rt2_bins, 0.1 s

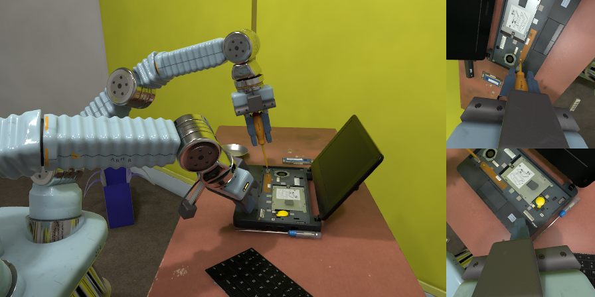R 637 -53 40, 36 50 -79, 81 -58 1, 0. L 658 137 115, 22 -4 -97, -96 -17 -21, 25. Camera 666 -682 415, -11 92 -37, 99 12 -1

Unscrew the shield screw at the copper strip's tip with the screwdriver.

0 128 128 128 128 128 128 254 128 128 128 139 127 84 255
